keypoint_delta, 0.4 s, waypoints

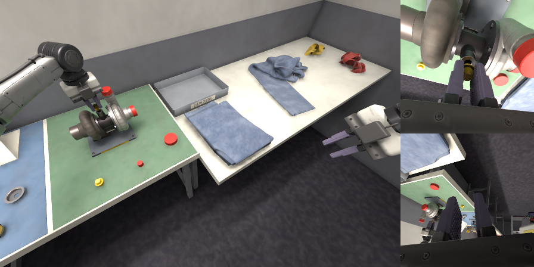R 315 315 206, -45 89 11, 26 25 -93, 21. L -382 394 439, 0 100 0, 74 0 68, 14. Base. Head 0 52. Camera 596, 0 79 62, 100 0 0

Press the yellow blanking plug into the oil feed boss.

R501499500 L501510499488500493508500511 B500500501
